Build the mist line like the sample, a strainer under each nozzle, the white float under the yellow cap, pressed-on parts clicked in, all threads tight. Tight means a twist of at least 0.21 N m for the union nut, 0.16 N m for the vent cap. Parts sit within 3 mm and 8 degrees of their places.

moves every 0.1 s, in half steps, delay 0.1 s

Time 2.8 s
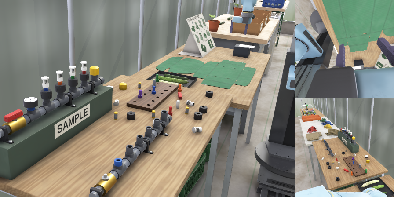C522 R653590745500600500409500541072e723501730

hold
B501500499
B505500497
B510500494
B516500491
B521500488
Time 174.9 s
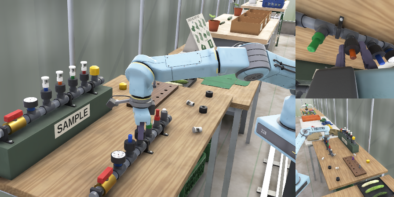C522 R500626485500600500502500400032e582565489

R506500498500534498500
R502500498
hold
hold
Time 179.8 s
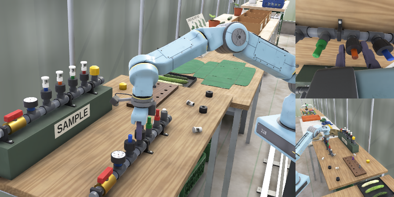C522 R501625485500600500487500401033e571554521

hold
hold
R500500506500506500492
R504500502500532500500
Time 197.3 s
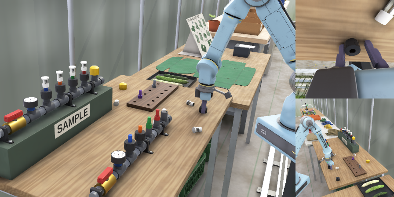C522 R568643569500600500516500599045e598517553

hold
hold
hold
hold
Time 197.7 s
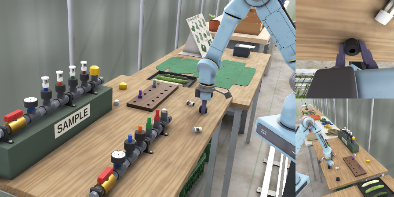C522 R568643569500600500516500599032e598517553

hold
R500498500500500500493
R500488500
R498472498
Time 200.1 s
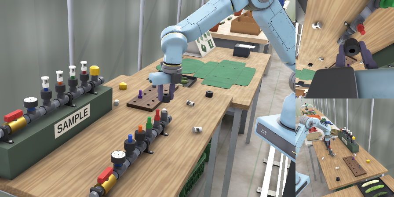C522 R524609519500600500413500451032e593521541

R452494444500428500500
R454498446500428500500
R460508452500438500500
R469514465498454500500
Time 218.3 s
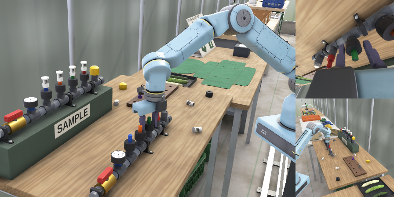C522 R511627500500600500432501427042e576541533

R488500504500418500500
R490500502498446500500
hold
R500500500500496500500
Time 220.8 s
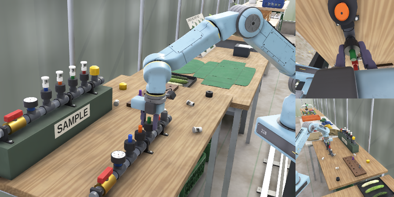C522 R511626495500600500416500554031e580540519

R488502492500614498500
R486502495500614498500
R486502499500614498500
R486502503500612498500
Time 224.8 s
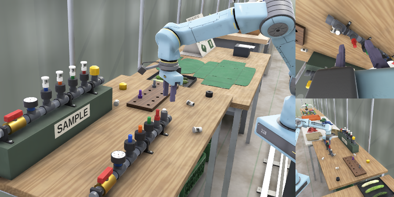C522 R524608525500600500543500410045e597532499

R562518596500424500500
R560518596500424500500
R560518596500424500500
R562516598502424500500
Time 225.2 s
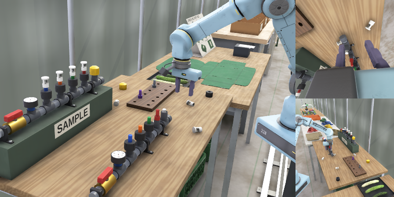C522 R538612546499600500586500449045e602520514

R562516596502424498500
R560518596500422498500
R560518598500422500500
R562516594500424500500
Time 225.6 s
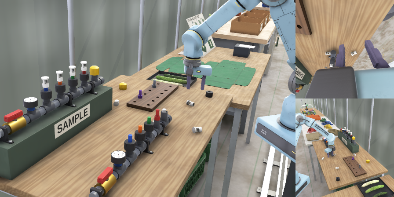C522 R552616568500600500600500505045e605513532

R562516594500424500500
R560516596502424500500
R562518596502424500500
R562518594500422500500
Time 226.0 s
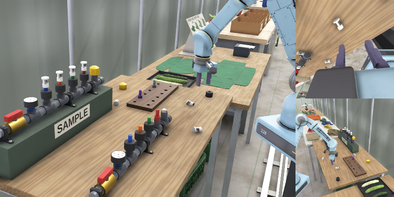C522 R565619589499600500580501560045e609510550

R560520594500424500500
R555528588502430500500
R549538578502438500500
R538544559500452500500
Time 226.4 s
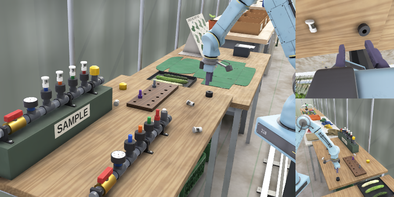C522 R578625608500600500537500593045e612510567

R525546537500468500500
R513536518502484500500
R504524506
R500512500500500500500
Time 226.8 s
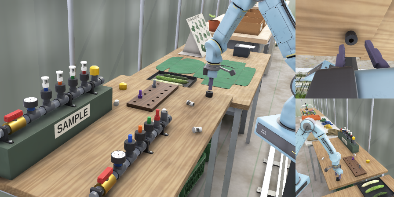C522 R583634615500600500516500599045e611515579

hold
hold
hold
hold
R500506500
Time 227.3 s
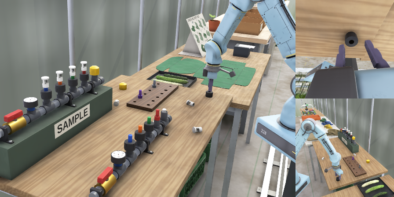C522 R583635615500600500517500599045e610516580

R500516498
R500526498
R500532500
R500528502
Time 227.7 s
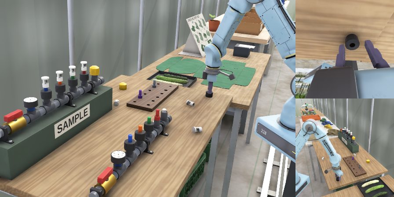C522 R583639615500600500517500599045e609517581

R500518502
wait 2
R500500500
hold
R500500500500500500482
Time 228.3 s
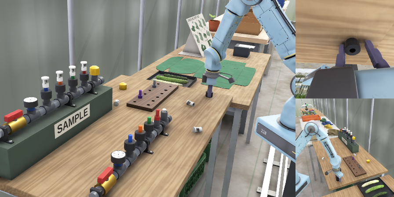C522 R583642615500600500517500599045e607520584

hold
hold
hold
hold
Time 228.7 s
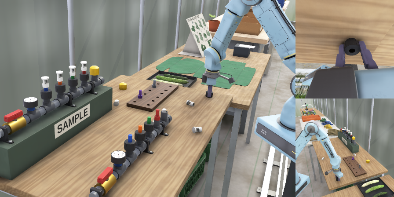C522 R583642615500600500517500599032e607520584

hold
R500498500500500500493
R500488500500500500504
R498472498502498500500
R494448490502490500500
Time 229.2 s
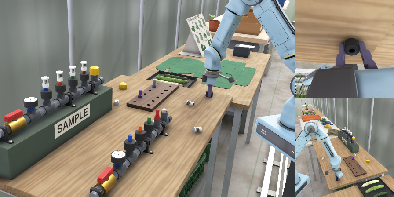C522 R583641615500600500517500599031e607519583

R485432479500480498500
R470428455500462498500
R455436432500442500500
R447452420500430500500
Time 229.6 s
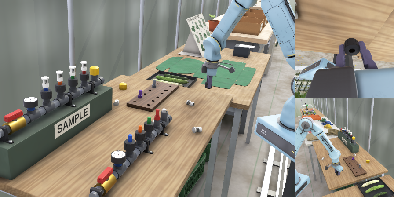C522 R579628610500600501500499600031e613512574

R445470418498426500500
R443480416498424500500
R443482416500426500500
R445484414500426500500
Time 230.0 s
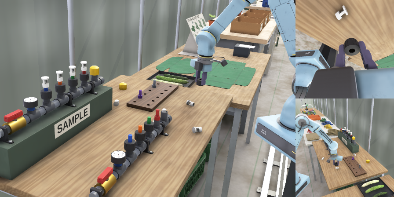C522 R567620592500600500447500585031e615508566

R445486416500426500500
R443484416500426500500
R443484416498428500500
R445484416498426500500
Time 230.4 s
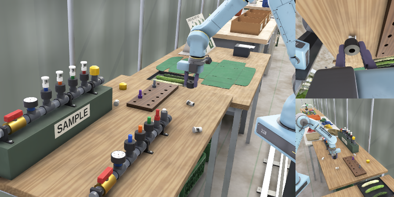C522 R553616571500600501407500536031e611510560

R445484416500426500500
R445484416500428502500
R445486416498426502500
R445486418498426500500
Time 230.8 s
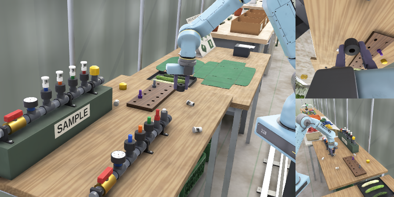C522 R542613555500600501401500487031e607512558

R443484416500426500500
R443484416500426500500
R445486416500426500500
R447490420500430500500
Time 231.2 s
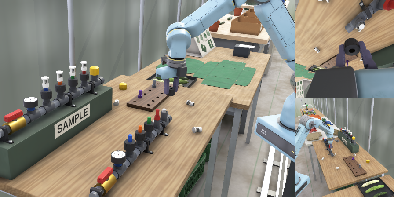C522 R530609537500600500424500435031e598517555

R451496426500434500500
R460506438498444500500
R468516453498458500500
R481520473500476502500
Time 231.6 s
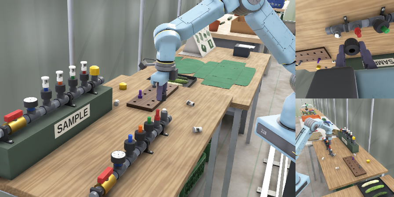C522 R519608520500600500464500407031e588526550

R494520488500490502500
hold
R498504502
hold
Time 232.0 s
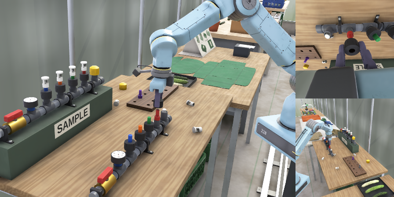C522 R516612517499600500475500403031e584529548

R500500500
hold
hold
hold
R500512498500500498500
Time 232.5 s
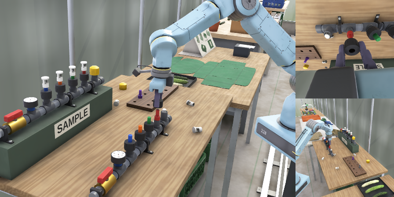C522 R516612517499600500475500403031e584529548

R500526498
R500536498502500498500
R502538500
R502538498
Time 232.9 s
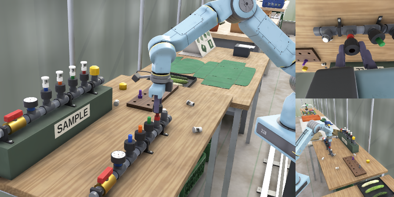C522 R516618516501600500475501403031e582532548

R500534500
R500526500
R500516500
R500508498
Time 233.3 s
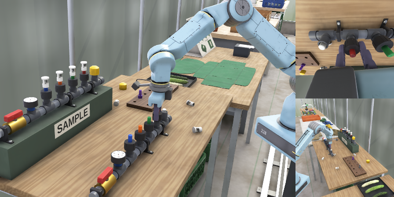C522 R516625516501600500475501403032e580535548

hold
hold
R504502500500534502500
R508502498500570502500
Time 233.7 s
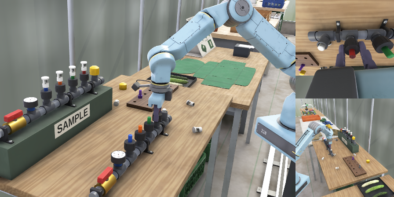C522 R516625516501600500472500404031e580535548

R510502494500590500500
R510502492500600500500
R508502490500606500500
R506502488500608500500
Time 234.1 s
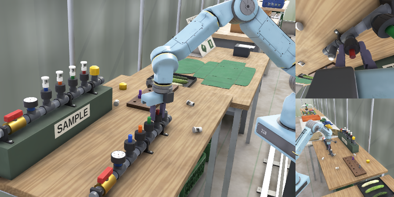C522 R519625514500600500416500445031e582532542

R502502488500610500500
R499502486500608500500
R497502486500610500500
R494502488500614500500
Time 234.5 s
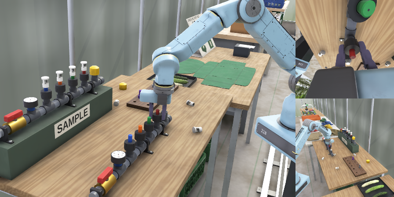C522 R519625511500600500403500525031e584530534

R492502488500616500500
R488502490500616500500
R488502494500616500500
R486502497500614498500
